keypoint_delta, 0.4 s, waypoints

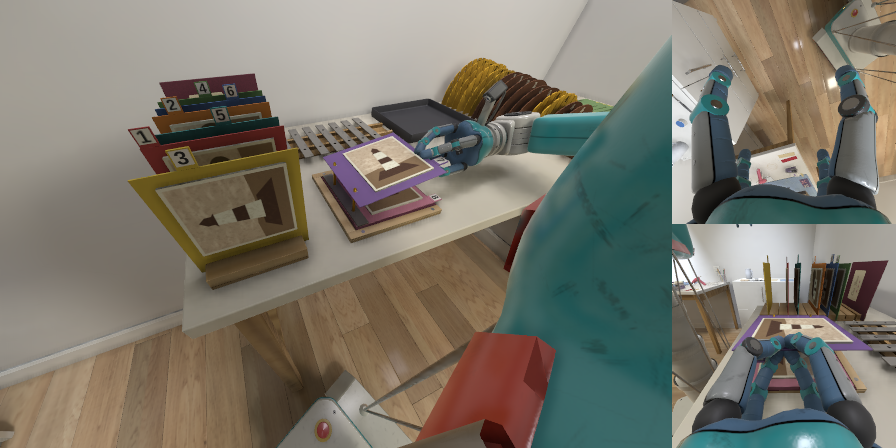R 148 196 351, -92 1 -38, -27 70 66, 1, tips 0 -7 123, 8 0 124, 0 8 122, -8 0 122. L -519 -99 -222, 0 100 -1, 71 1 71, 126, tips 0 73 123, 73 0 123, 0 -73 123, -73 0 123. Base. Head -45 46. Camera 247, 0 72 70, 100 0 0

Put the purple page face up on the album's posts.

R498501500499504502501497497t500530474i460500457m500463461r536500462 L500500500 B500500500 E501500
